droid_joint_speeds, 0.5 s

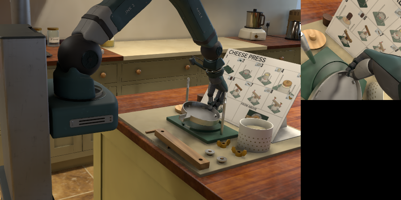R joints -12 42 98 20 7, 608 138 94, -29 1 -96, 95 10 -29, 0, tips 12 42 124, 20 50 124, 9 54 126. Torso joints 780. Base. Camera -203 -934 530, 43 85 -30, 90 -44 4

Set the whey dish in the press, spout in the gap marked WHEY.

[-0.01, 0.19, -0.23, 0.03, 0.02, 1.00, 0.002, 0.000, -0.002, -0.001, 0.003, 0.003, 0.001, -0.002, -0.002, 0.000, 0.000, 0.000, 0.000]
